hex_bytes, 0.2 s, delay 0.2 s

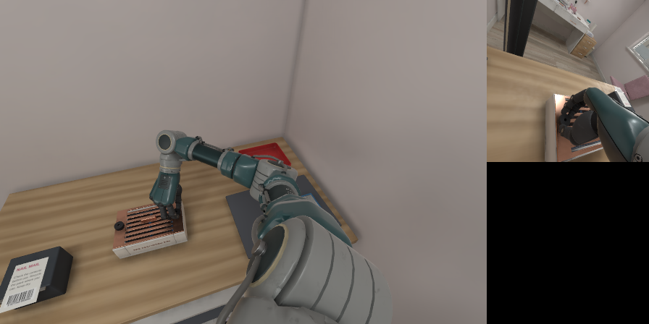R -214 610 408, 1 100 0, -23 0 -97, 18, tips 15 30 124, 25 63 125, 6 62 125, -10 42 56, -22 42 51. Base. Head -64 44. Camera 692, 0 69 72, 100 0 0

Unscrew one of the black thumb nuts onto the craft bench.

7FE7F98057F37F6844F8C7FE78483381984581C7FF83F822800800800800800800800800800800800
